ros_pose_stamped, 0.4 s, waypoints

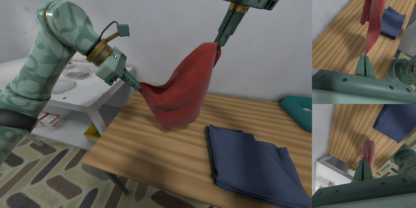R 535 -178 1214, 17 12 -98, -87 -45 -21, 2. L 515 65 1084, 16 -59 -79, -99 -7 -15, 2. Base. Head 0 40. Camera 204 0 1264, 77 0 -64, 0 -100 0
right_pose: {position: {x: 0.5347, y: -0.1776, z: 1.2143}, orientation: {x: -0.849, y: 0.517, z: -0.042, w: 0.098}}
right_gripper: {position: 0.0024}
left_pose: {position: {x: 0.5155, y: 0.0650, z: 1.0841}, orientation: {x: 0.677, y: -0.661, z: 0.279, w: 0.163}}
left_gripper: {position: 0.0019}
base: {forward: 0.0000, left: 0.0000, turn_left: 0.000}
head: {pan: 0.001, tilt: 0.698}

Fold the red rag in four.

right_pose: {position: {x: 0.5409, y: -0.1749, z: 1.1921}, orientation: {x: -0.804, y: 0.589, z: -0.075, w: 0.037}}
right_gripper: {position: 0.0031}
left_pose: {position: {x: 0.5309, y: 0.0884, z: 1.1029}, orientation: {x: 0.684, y: -0.686, z: 0.217, w: 0.117}}
left_gripper: {position: 0.0002}
